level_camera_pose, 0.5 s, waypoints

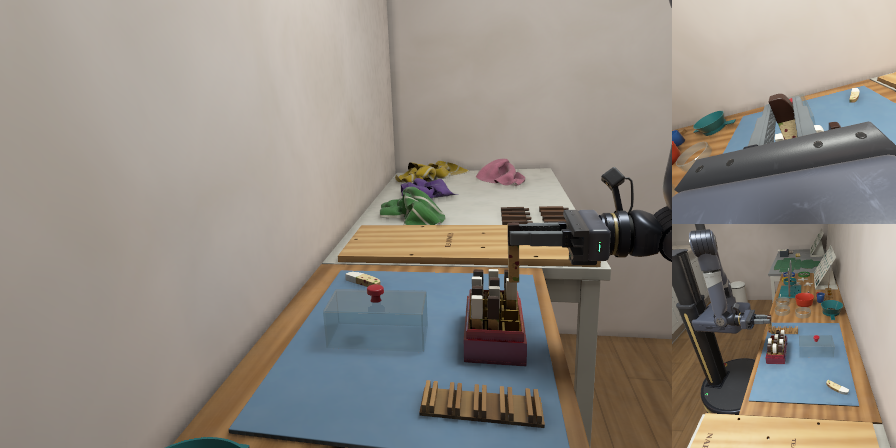R 263 261 781, -96 1 27, 27 -1 96, 26. Base. Camera 463, -2 27 96, 100 8 0
R566565445404501527527499596026 B500500500

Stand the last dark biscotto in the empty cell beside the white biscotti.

R565578445404500527527499596025
